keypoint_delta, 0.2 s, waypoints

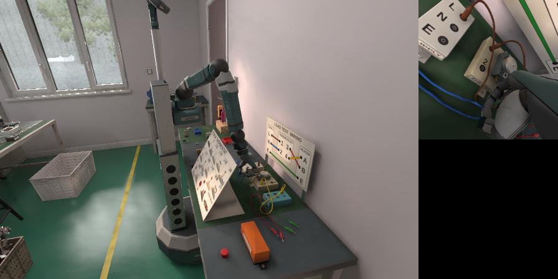R 168 639 914, -36 90 -24, 93 32 -16, 0, tips 18 38 107, 20 50 108, 7 44 66. Base. Camera 1491, -2 40 92, 100 4 0

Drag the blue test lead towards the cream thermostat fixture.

R499499500490496504512504499t500490499i497516500m500499508 B500500499
